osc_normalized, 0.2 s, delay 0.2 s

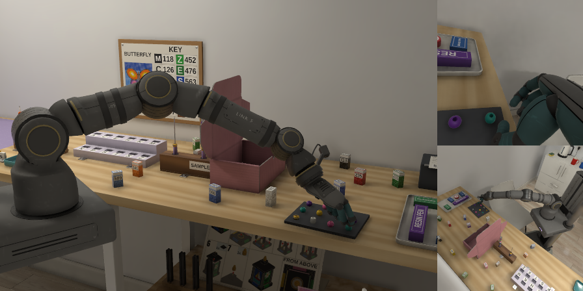R 608 -352 33, 42 -8 -91, -21 -98 -1, 15, tips 14 20 90, 14 58 91, 5 36 62. Base. Camera -170 -1005 498, 54 80 -28, 83 -56 -1

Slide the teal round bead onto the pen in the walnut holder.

[0.072, -0.009, -0.054, 0.000, 0.000, 0.000, 0.64, 0.000, 0.000, 0.000, 0.000, 0.000, 0.000, 0.000, 0.000, 0.000, 0.000, 0.000, 0.000]
